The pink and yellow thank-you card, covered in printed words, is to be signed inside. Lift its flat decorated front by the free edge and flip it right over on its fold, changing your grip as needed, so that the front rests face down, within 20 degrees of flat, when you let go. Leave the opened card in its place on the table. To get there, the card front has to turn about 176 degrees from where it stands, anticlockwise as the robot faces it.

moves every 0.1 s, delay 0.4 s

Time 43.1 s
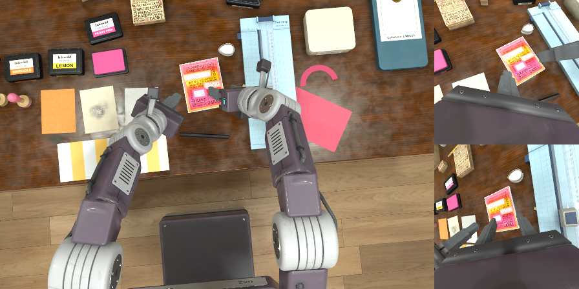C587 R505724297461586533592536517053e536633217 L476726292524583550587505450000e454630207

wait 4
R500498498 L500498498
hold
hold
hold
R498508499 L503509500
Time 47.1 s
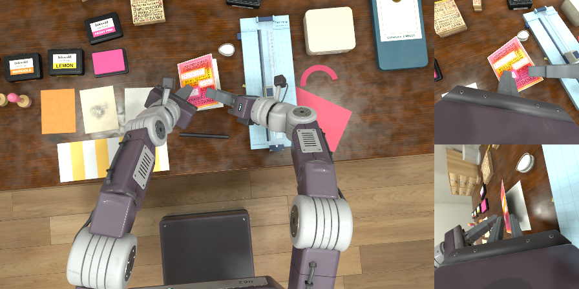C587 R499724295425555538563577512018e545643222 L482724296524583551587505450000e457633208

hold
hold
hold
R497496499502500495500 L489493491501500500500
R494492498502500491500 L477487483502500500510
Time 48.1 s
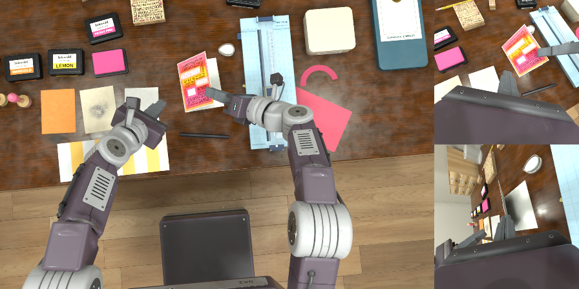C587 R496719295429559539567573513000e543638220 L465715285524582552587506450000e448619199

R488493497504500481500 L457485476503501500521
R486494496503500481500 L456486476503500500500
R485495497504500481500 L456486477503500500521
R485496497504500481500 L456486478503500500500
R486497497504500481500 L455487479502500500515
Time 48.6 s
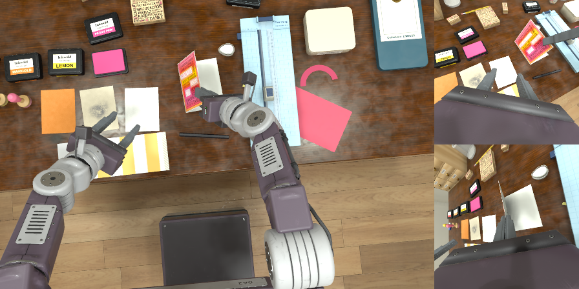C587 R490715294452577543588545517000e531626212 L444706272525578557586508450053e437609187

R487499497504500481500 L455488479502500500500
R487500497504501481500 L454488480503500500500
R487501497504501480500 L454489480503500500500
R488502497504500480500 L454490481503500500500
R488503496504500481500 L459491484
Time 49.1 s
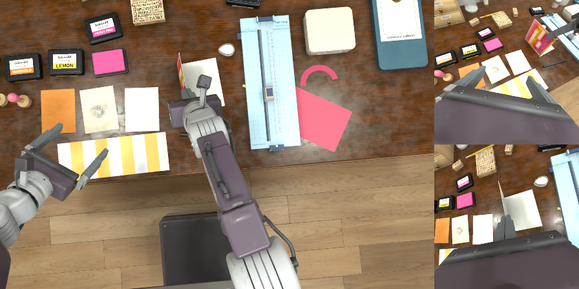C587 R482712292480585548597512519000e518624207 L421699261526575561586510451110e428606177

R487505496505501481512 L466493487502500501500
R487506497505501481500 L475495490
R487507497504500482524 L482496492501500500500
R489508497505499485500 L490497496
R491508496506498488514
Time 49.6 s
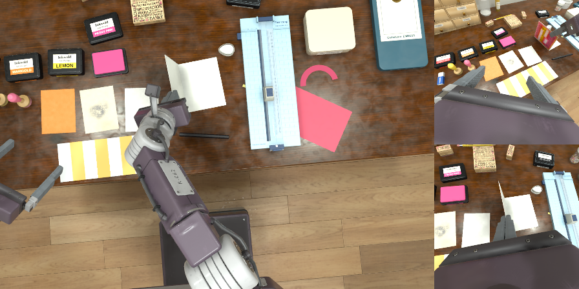C587 R475712291510584554595476519000e503633206 L397693251527571565586513451110e418607172

R492510496507497492500
R490514496509495495512
R490517496509494498500
R491519496508494500506
R492518497506495501500 L501499499
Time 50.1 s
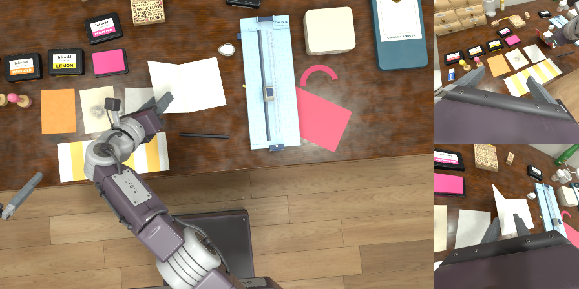C587 R467716290533572561584448516038e490654204 L389692248527570566586513451110e413609171

R494516497504497502500
R494511497
R492504497
R490500497
R489498497
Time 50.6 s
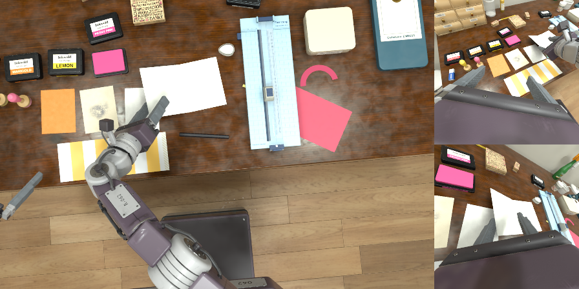C587 R462725288530561573580442516056e486657200 L389692248527570566586513451110e414609171

R493499498
hold
hold
R501499499501500500500
hold
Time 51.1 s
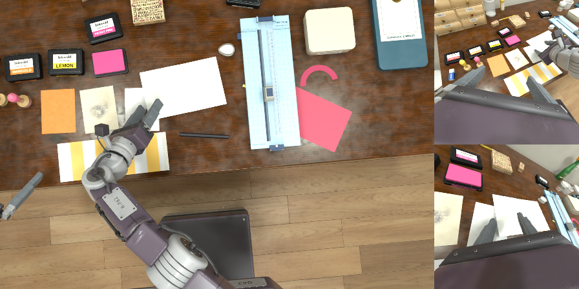C587 R457728287528561574581443516056e484663199 L389692248526570566586513451110e414609171

hold
hold
hold
R502498499 L502499499
hold
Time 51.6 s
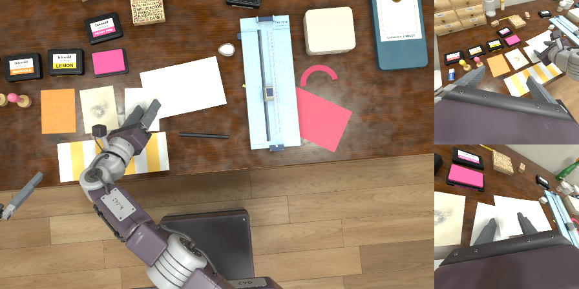C587 R456728287529560575580443515056e484665199 L389692248527570566586513451110e414609171

R502499499
hold
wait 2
R500491496499500504503
R498482491497500508515
R501473485496501512500 L502498499
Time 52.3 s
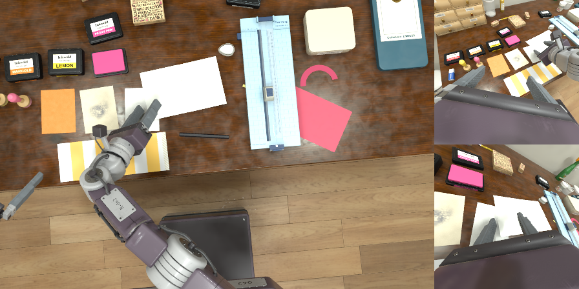C587 R457728287529560575581443515056e484664199 L389692248527570566586513451110e414609171

R505467481495501515509
R512463478494501516500
R517464477494501515500
R518469480495501512500
R516477484496502508500
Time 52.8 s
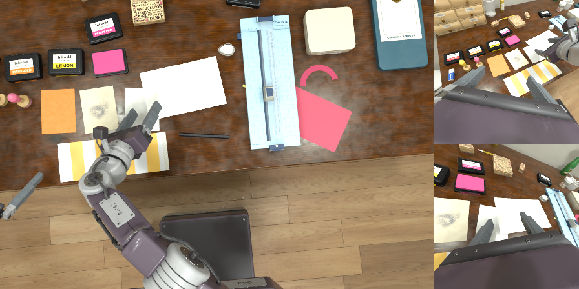C587 R456720283521566573587454517080e486650198 L389692248527570566586513451110e414609171

R510487491497501504500
hold
hold
R501500499500501500500
hold
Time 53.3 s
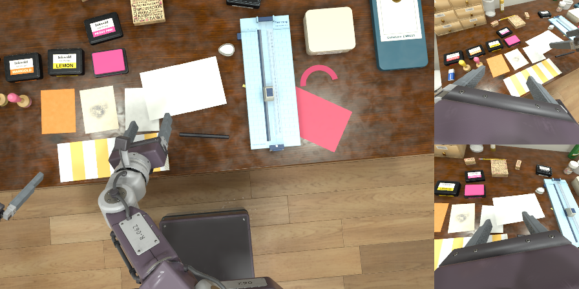C587 R463705273506574567595475519080e499622191 L389692248527570566586513451110e414609171

hold
hold
R501499500
hold
hold
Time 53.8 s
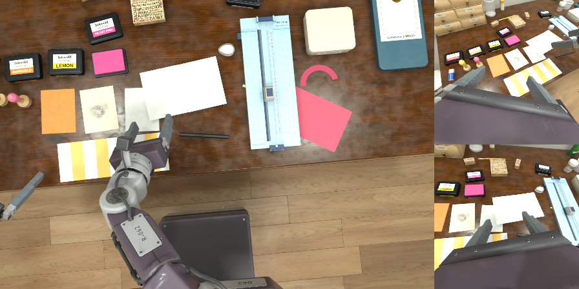C587 R463705273506574566595476518080e500621191 L389692248527570566586513451110e414609171

hold
hold
hold
hold
hold
hold
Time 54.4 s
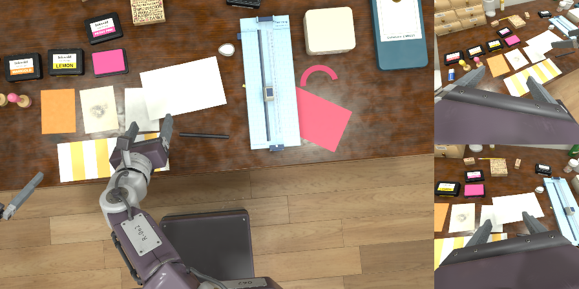C587 R463705273506574566595476518080e500621191 L389692248527570566586513451110e414609171

hold
hold
hold
hold
hold
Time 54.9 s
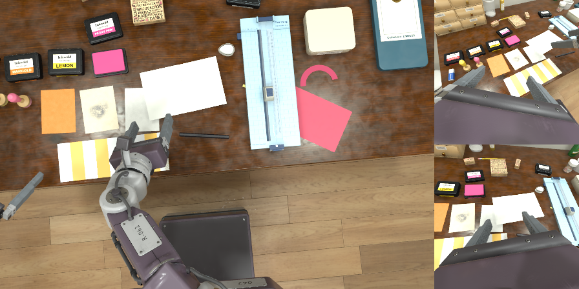C587 R463705273506574566595476518080e500621191 L389692248527570566586513451110e414609171

done
